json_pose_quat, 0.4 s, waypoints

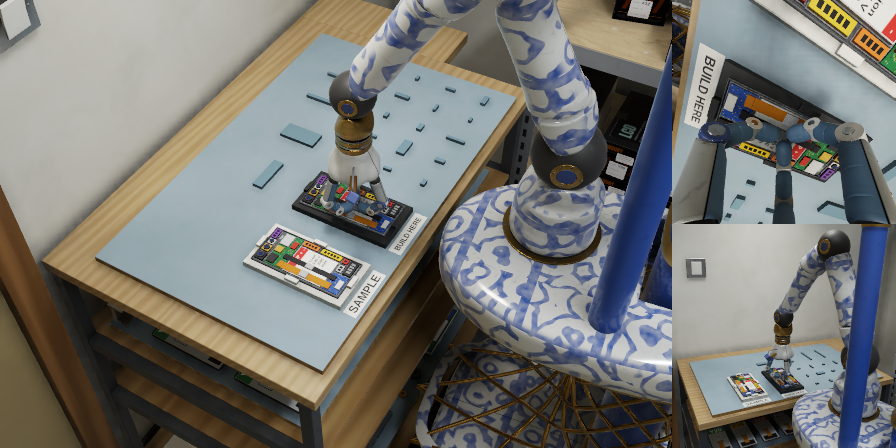R 388 58 33, 0 0 -100, 99 -15 0, 10, tips 0 -14 132, 11 6 132, -10 6 132. Base. Camera -28 999 1120, 29 -61 -74, -91 -40 -3
{"arm": {"position": [0.388, 0.058, 0.033], "rotation": [0.001, -0.757, -0.653, -0.003], "gripper": 0.010, "thumb": [0.000, -0.014, 0.132], "index": [0.011, 0.006, 0.132], "middle": [-0.010, 0.006, 0.132]}, "base": [0.000, 0.000, 0.000]}

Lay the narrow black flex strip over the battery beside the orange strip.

{"arm": {"rotation": [0.001, -0.747, -0.665, -0.003], "gripper": 0.006, "thumb": [0.000, -0.013, 0.132], "index": [0.009, 0.005, 0.131], "middle": [-0.009, 0.005, 0.131]}}
